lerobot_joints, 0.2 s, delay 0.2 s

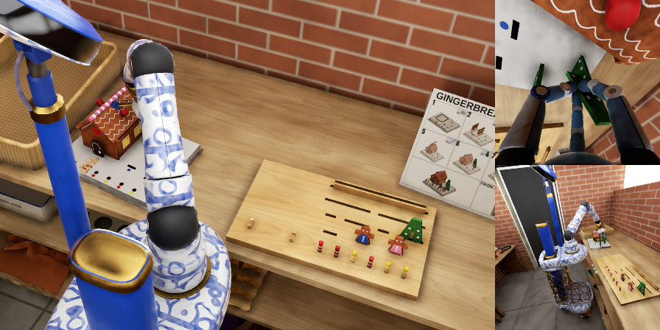R joints -34 40 6 97 -28 33 67, 521 301 919, 29 -1 -96, 95 -13 29, 5, tips 0 -9 145, 9 5 145, -9 5 145. Torso joints 576. Base. Camera -697 -444 2216, 65 24 -72, 38 -92 3
{"j1.pos": -33.6, "j2.pos": 40.2, "j3.pos": 6.0, "j4.pos": 96.7, "j5.pos": -27.7, "j6.pos": 33.1, "j7.pos": 67.1, "grip.pos": 3, "thumb_x.pos": 0.0, "thumb_y.pos": -9.5, "thumb_z.pos": 145.0, "index_x.pos": 9.4, "index_y.pos": 5.1, "index_z.pos": 145.2, "middle_x.pos": -9.4, "middle_y.pos": 5.0, "middle_z.pos": 145.1, "t1.pos": 575.6, "forward.pos": 0.0, "left.pos": 0.0, "turn_left.pos": 0.0}

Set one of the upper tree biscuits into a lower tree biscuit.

{"j1.pos": -34.2, "j2.pos": 41.6, "j3.pos": 5.3, "j4.pos": 96.8, "j5.pos": -28.2, "j6.pos": 31.5, "j7.pos": 67.9, "grip.pos": 0, "thumb_x.pos": 0.0, "thumb_y.pos": -5.5, "thumb_z.pos": 143.0, "index_x.pos": -4.5, "index_y.pos": 0.9, "index_z.pos": 138.2, "middle_x.pos": 4.6, "middle_y.pos": 1.0, "middle_z.pos": 138.1, "t1.pos": 575.6, "forward.pos": 0.0, "left.pos": -0.1, "turn_left.pos": 0.0}
